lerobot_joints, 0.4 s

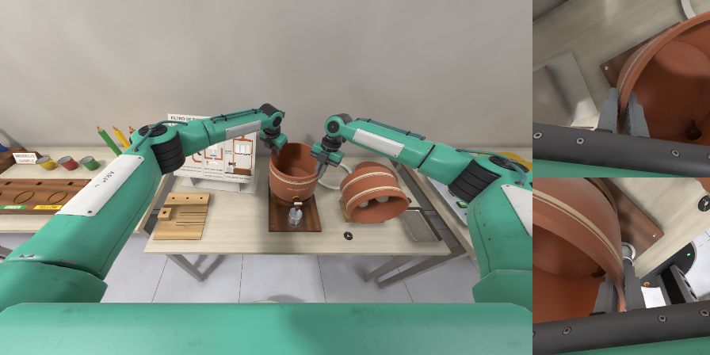R joints 77 40 -84 84 95 -88 83, 625 -212 237, -20 16 -97, -62 -78 0, 9. L joints 84 4 -95 54 84 -68 13, 765 -44 237, 20 -14 -97, -62 -78 -1, 9. Torso joints 699. Base. Head 0 48. Camera 137 -2 768, 66 0 -75, 0 -100 0
{"right_j1.pos": 77.0, "right_j2.pos": 39.5, "right_j3.pos": -84.4, "right_j4.pos": 84.4, "right_j5.pos": 94.7, "right_j6.pos": -87.9, "right_j7.pos": 82.6, "right_grip.pos": 9, "left_j1.pos": 83.8, "left_j2.pos": 4.0, "left_j3.pos": -94.9, "left_j4.pos": 54.1, "left_j5.pos": 83.9, "left_j6.pos": -67.9, "left_j7.pos": 13.2, "left_grip.pos": 8, "t1.pos": 699.2, "forward.pos": 0.0, "left.pos": 0.0, "turn_left.pos": 0.0, "pan.pos": 0.0, "tilt.pos": 48.0}

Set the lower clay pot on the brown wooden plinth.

{"right_j1.pos": 77.2, "right_j2.pos": 39.5, "right_j3.pos": -84.1, "right_j4.pos": 84.1, "right_j5.pos": 95.2, "right_j6.pos": -88.3, "right_j7.pos": 83.0, "right_grip.pos": 0, "left_j1.pos": 84.0, "left_j2.pos": 4.7, "left_j3.pos": -94.5, "left_j4.pos": 54.9, "left_j5.pos": 83.9, "left_j6.pos": -67.7, "left_j7.pos": 12.4, "left_grip.pos": 0, "t1.pos": 699.1, "forward.pos": -0.1, "left.pos": 0.0, "turn_left.pos": 0.0, "pan.pos": 0.0, "tilt.pos": 48.0}
